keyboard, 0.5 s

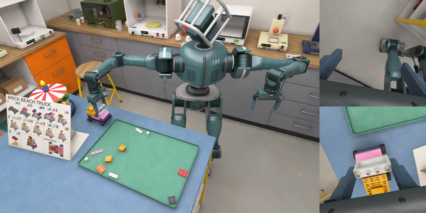R -389 781 909, 1 100 -2, -42 -2 -91, 63. L 530 759 829, 1 100 0, -100 1 8, 110. Base. Camera 906, -3 66 75, 100 5 0

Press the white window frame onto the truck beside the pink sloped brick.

R> a17 f6 w15 q1 x11
